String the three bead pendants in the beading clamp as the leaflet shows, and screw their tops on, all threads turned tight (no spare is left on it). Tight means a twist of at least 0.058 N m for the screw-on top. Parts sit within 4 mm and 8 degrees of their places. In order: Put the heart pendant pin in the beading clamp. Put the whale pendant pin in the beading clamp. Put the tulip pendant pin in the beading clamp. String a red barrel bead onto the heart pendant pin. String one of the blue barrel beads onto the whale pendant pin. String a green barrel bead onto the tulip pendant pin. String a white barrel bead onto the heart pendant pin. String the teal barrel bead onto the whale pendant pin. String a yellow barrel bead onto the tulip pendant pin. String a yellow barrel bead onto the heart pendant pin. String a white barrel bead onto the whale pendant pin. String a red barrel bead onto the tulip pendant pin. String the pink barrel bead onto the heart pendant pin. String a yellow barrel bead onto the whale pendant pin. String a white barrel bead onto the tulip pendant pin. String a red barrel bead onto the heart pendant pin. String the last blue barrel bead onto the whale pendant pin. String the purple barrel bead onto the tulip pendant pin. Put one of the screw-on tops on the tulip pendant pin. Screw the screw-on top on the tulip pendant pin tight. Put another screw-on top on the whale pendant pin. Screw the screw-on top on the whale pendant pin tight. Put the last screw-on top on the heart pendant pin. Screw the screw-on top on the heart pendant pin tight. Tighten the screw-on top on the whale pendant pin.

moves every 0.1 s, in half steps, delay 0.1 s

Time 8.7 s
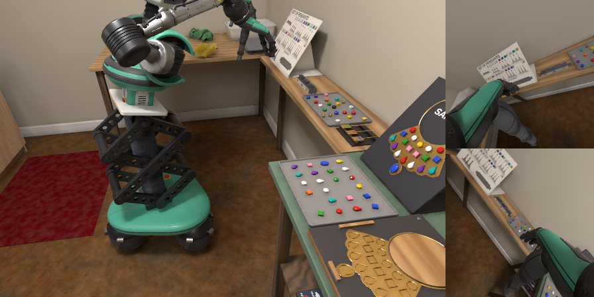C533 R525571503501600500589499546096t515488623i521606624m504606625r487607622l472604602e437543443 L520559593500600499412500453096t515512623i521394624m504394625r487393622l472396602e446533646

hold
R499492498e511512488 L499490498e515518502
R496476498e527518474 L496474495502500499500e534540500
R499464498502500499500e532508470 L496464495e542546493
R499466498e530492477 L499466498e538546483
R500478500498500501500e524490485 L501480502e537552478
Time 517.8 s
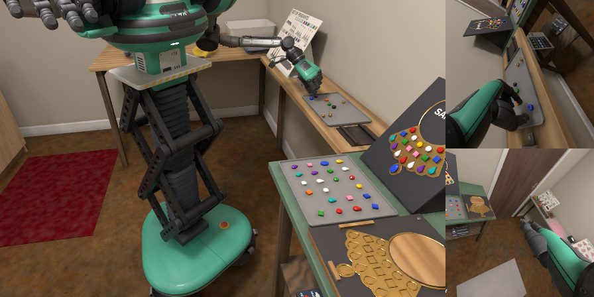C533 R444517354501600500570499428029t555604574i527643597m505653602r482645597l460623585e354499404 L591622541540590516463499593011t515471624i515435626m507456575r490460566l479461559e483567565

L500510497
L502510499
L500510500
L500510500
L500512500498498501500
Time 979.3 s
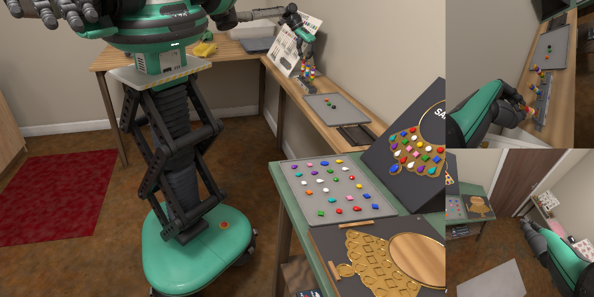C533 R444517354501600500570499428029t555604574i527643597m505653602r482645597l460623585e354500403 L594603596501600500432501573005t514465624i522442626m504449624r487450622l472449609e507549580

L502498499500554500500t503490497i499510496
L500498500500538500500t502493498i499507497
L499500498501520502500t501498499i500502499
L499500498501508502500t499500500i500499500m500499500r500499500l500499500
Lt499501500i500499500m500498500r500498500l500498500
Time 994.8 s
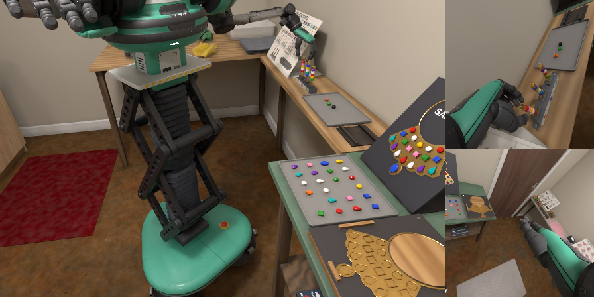C533 R444517354501600500570500428029t555604574i527643597m505653602r482645597l460623585e354499404 L593603597500600499407500537025t515473624i521433626m504434625r487433622l472431609e493555577

L499500498500432500500i500506500m500505500r500506500l500505500
L499500498500446500500t500495500i500507500m500505500r500505500l500505500
L502498499499464498500t500496500i500506500m500505500r500506500l500505500
L502500499500482500500t499496500i500507500m500505500r500506500l500505500
L500502500500492500500t500500499i500501499m500505500r500506500l500505500
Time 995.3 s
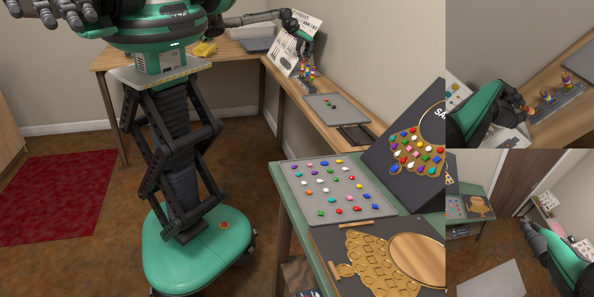C533 R444517354501600500570499428029t555604574i527643597m505653602r482645597l460623585e354499404 L593603597500600499401500490011t515467625i522441626m504442626r487442622l472440609e487557576

Lm500505500r500506500l500505500
Lm500506500r500505500l500505500
Lt501494499i499506499m500500499r500505500l501505500
Lt501490498i499509498m500499498
L500498500500504500500t501486497i499510498m500499499
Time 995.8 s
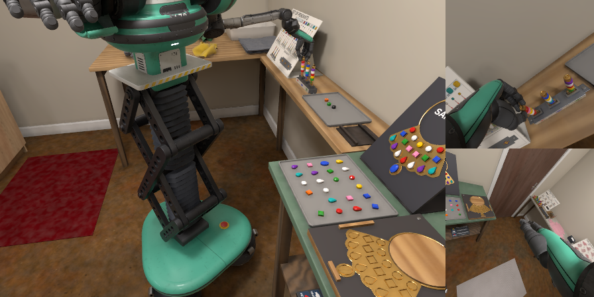C533 R444517354501600500570499428029t555604574i527643597m505653602r482645597l460623585e354499404 L593603597500600499401500488007t515467624i521442626m504448625r487450622l472447609e487557575

L500500500500514500500i499510497
L501500502501528502500t502489497m500501500
L501500502501548502500i499512496
L503500500500564500500
L503500500499570498500
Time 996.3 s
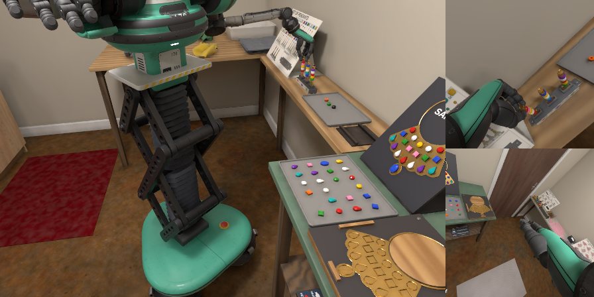C533 R444517354501600500570499428029t555604574i527643597m505653602r482645597l460623585e354499404 L593603597499600500401499516005t514465624i521442627m504447624r487451622l473449609e491554578

L503500500499570498500
L502500499500570500500
L503500497500572500500
L503500497500572500500
L502500499500568500500
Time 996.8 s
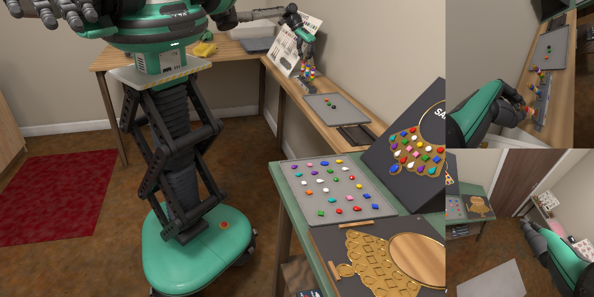C533 R444517354501600500570499428029t555604574i527643597m505653602r482645597l460623585e354499404 L594603596501600499432501574005t514465624i521442627m504447624r487451622l473449609e508549580

L500500500500554500500
L500500500500538500500t502492498i499508497
L500500500501520502500t501497499i500503499
L500500500501508502500t500501500i500499500m500499500r500499500l500499500
Lt500501500i500499500m500498500r500498500l500498500
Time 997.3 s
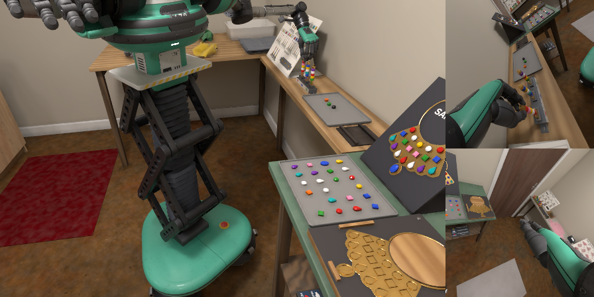C533 R444517354501600500570499428029t555604574i527643597m505653602r482645597l460623585e354499404 L594603596501600499464501593006t514465624i521442627m504447624r487451622l473449609e518545579

L500500500500496500500t500502500i500498500m500497500r500497500l500497500
L500500500500484500500t500502500i500498500m500497500r500497500l500497500
L500500503500470500500t500505499i500494499m500493500r500493500l500494500
L497500503500452500500t501508500i500492499m500490501r500487500l500488500
L497498503500438500500t501506500i500494499m500491501l500490500e427522505
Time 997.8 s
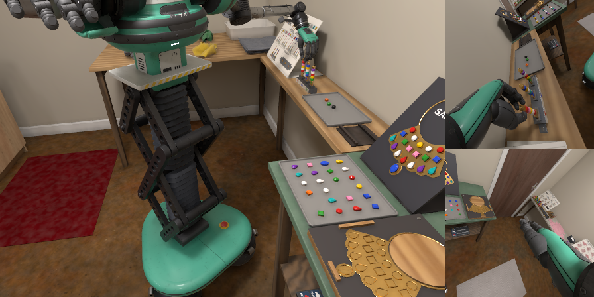C533 R444517354501600500570500428029t555604574i527643597m505653602r482645597l460623585e354499404 L594603596500600499450501586016t514470624i521437626m504441624r487445622l473443609e511548579

L497498503500430500500t501502501m500494501r500491500l500492500
L496498501502430499500r500495500l500494500
L497500500502430499500t500499500
L497500500500430500500t500494500i500503500m500503500r500504500l500503500e446534478
L499500498500430500500t500492500i500506500m500505500r500506500
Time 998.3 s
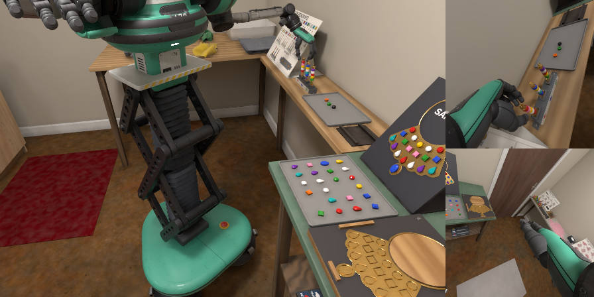C533 R444517354501600500570499428029t555604574i527643597m505653602r482645597l460623585e354499403 L593603597500600500408500538025t515473625i521433626m504433625r487433622l473431609e493555578

L499500498500432500500t500494500m500505500l500505500
L499500498500446500500t500494500i500506500m500505500r500506500l500505500
L499500498499464498500t500494500i500506500m500505500r500506500l500505500
L502500499500480500500i500506500m500505500r500506500l500505500
Lt500499499i500501499m500505500r500506500l500505500
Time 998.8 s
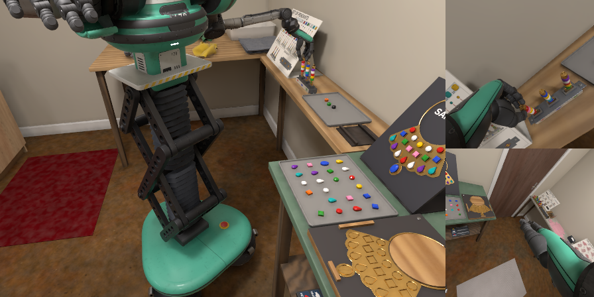C533 R444517354501600500570500428029t555604574i527643597m505653602r482645597l460623585e354499404 L593603597500600500400500490009t514465625i522440626m504441625r487443622l473440609e487558575

L500500500500498500500m500505500r500505500l500505500
Lm500505500l500505500
Lt501495499i499503499m500500499
Lt501491498i499506499m500500499
L500500500500502500500t502487497i499508498m500500499
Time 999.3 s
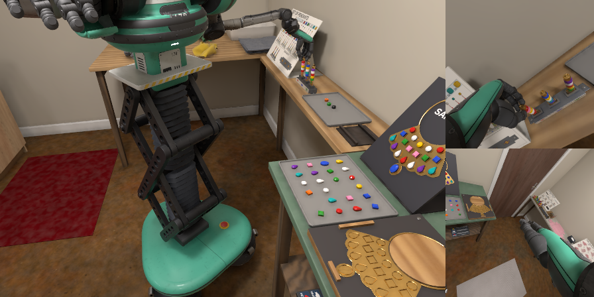C533 R444517354501600500570499428029t555604574i527643597m505653602r482645597l460623585e354499404 L593603597500600500401500488006t514464624i521439625m504447625r487449622l472447609e487559574

L502500499500514500500t502488496i500509497
L501500502500528500500i500510497
L501500502500546500500
L501500502500562500500t502490497
L504498502500570500500
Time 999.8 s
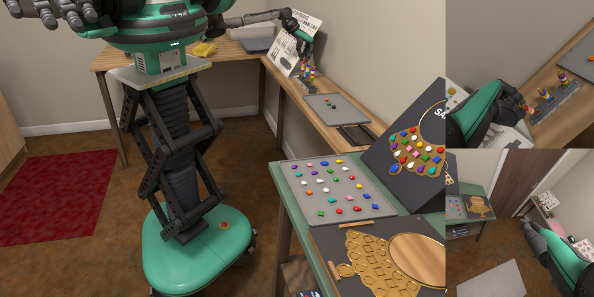C533 R444517354501600500570499428029t555604574i527643597m505653602r482645597l460623585e354499404 L593603597500600500401500515004t514462624i522439626m504447624r487449622l472447609e491556577

L503500500500570500500
L503500500500570500500
L503500500500572500500
L503500500500572500500
L502498499500568500500
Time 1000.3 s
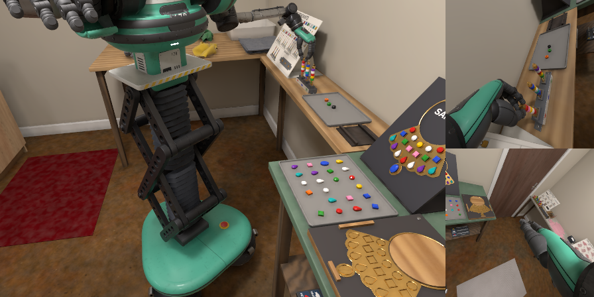C533 R444517354501600500570499428029t555604574i527643597m505653602r482645597l460623585e354499404 L594603597501600500432501573004t514462624i522439626m504447624r487449622l472447609e508550579

L502498499500554500500
L502498499500538500500t502493498i499508498
L500500500500520500500t501498499i499503499
L500500500501508502500t500501500i500499500m500499500r500499500l500499500
Lt500501500i500499500m500498500r500498500l500498500
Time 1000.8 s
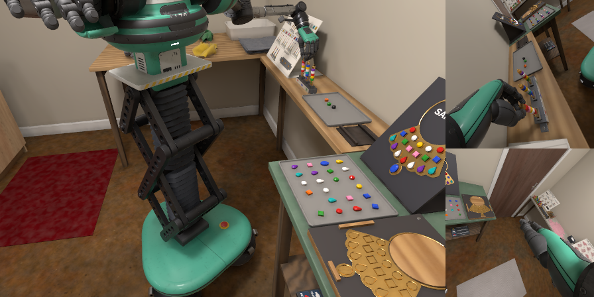C533 R444517354501600500570499428029t555604574i527643597m505653602r482645597l460623585e354499404 L594603596501600499463502593005t514463624i522439626m504447624r487449622l472447609e518546579

L500500500500496500500t500501500i500498500m500497500r500497500l500497500
L498500501500484500500t500502500i500498500m500497500r500497500l500497500
L498500501500470500500t500506500i500495500m500493501r500493500l500494500
L498500501500452500500t501509500i500493499m500489501r500487500l500490500
L496498501500438500500i499497499r500489500
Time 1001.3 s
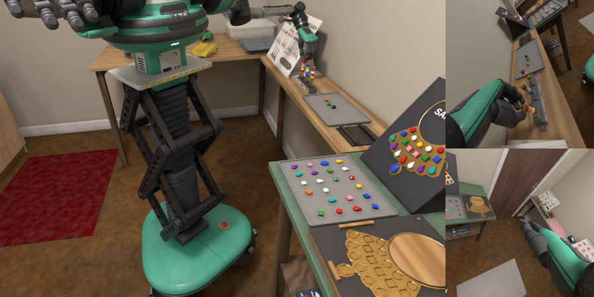C533 R444517354501600500570500428029t555604574i527643597m505653602r482645597l460623585e354499404 L594603596501600499449501586014t513467624i522435626m504441625r487443622l472441609e511549579

L496498501500432500500r500492500l500492500
L497500500500430500500t501502500l500495500
L497500500500428500500i500501500
L499500498500428500500t501495500i500502500m500503500r500504500l500504500e441512493
L499500498500430500500i500505500m500505500r500506500
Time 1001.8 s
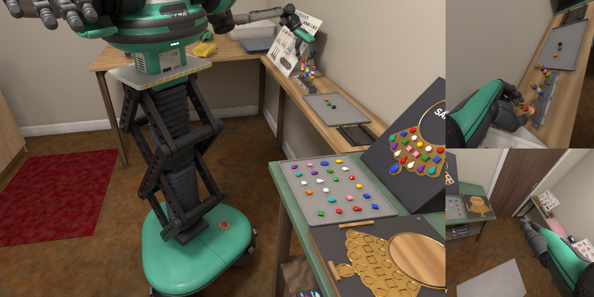C533 R444517354501600500570500428029t555604574i527643597m505653602r482645597l460623585e354499404 L593603597500600500407500537025t515473624i521433625m504434625r487433622l472431609e493555578

L499500498500432500500t500495500m500505500l500505500
L499500498499446498500t500496500i500505500m500505500r500506500l500506500
L502498499500464497500t500496500i500505500m500505500r500506500l500505500
L502500499500482500500t500496500i500505500m500505500r500506500l500506500
L500502500500492500500t500496500i500505500m500505500r501506500l500506500
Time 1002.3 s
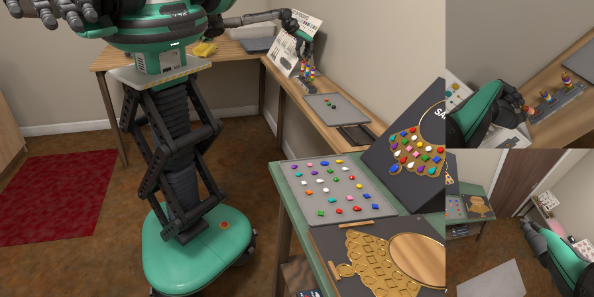C533 R444517354501600500570500428029t555604574i527643597m505653602r482645597l460623585e354499404 L593603597501600500401501490011t515466624i521439626m504441625r487442622l472440609e487557575

Lt500501500i500500499m500505500r501506500l500506500
Lm500505500
L500500500t500496499i500504499m500500499
Lt501490498i500506499m500500499
L500498500501504502500t501487496i499509498
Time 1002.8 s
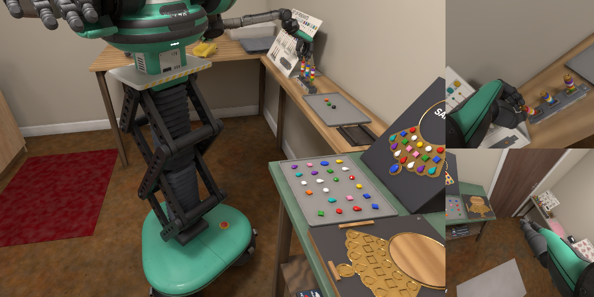C533 R444517354501600500570499428029t555604574i527643597m505653602r482645597l460623585e354499404 L593603597500600500401500488007t515466625i521441625m504447625r488449622l472447609e487558575

L500498500500514503500t501487496m500501499
L502500499498528501500i499510497m500502499l500501500
L502500499500548500500t502490497
L501500502500564500500
L501500502497570500500t502491497
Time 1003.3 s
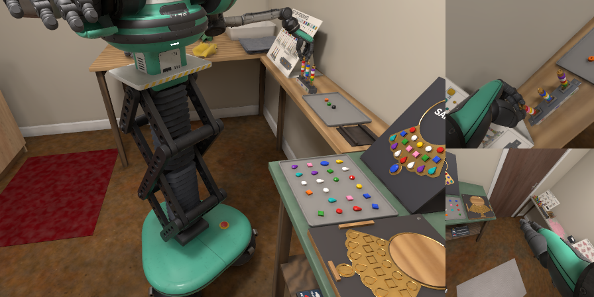C533 R444517354501600500570499428029t555604574i527643597m505653602r482645597l460623585e354499404 L593603596499600500401499516004t514463624i521440626m504448624r488449622l472448609e491554578

L503500500499570498500t502490497
L503500500500570500500
L502500499500572500500
L502500499500572500500
L502500499500568500500
